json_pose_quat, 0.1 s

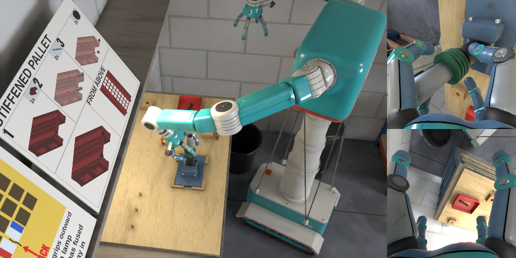R 391 -47 360, 0 0 -100, 0 100 0, 126, tips 0 -73 123, 72 0 123, 0 72 123, -72 0 123. L 373 525 144, -59 -23 -78, 25 86 -44, 64, tips 0 39 123, 39 0 123, 0 -39 123, -39 0 123. Base. Camera -129 1389 1388, 33 -58 -74, -87 -49 0
{"right": {"position": [0.391, -0.047, 0.360], "rotation": [0.001, 0.000, -1.000, 0.000], "gripper": 0.126, "thumb": [0.000, -0.073, 0.123], "index": [0.072, 0.000, 0.123], "middle": [0.000, 0.072, 0.123], "ring": [-0.072, 0.000, 0.123]}, "left": {"position": [0.373, 0.525, 0.144], "rotation": [0.281, -0.189, -0.923, 0.180], "gripper": 0.064, "thumb": [0.000, 0.039, 0.123], "index": [0.039, 0.000, 0.123], "middle": [0.000, -0.039, 0.123], "ring": [-0.039, 0.000, 0.123]}, "base": [0.000, 0.000, 0.000]}

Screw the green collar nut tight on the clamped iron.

{"right": {"rotation": [0.000, 0.000, -1.000, 0.000]}, "left": {"position": [0.373, 0.527, 0.143], "rotation": [0.225, 0.043, -0.942, 0.245], "gripper": 0.065, "middle": [0.000, -0.038, 0.123]}}
